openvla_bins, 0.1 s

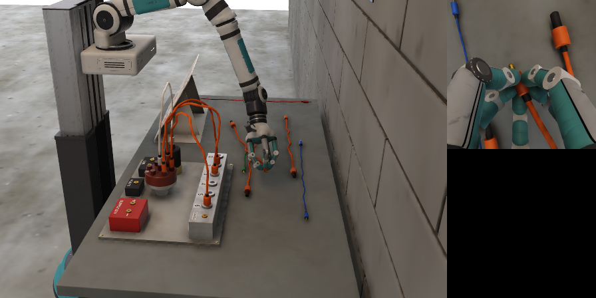R 139 59 1686, 11 97 -21, -15 23 96, 15, tips 0 -16 143, 11 -3 146, 10 11 143, -11 12 143, -13 -4 146. Base. Camera 832, 0 -91 -42

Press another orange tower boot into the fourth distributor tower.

127 112 127 128 127 126 0 128 127 129 129 128 129 129 129 129 127 129 129 127 128 129 128 128 128
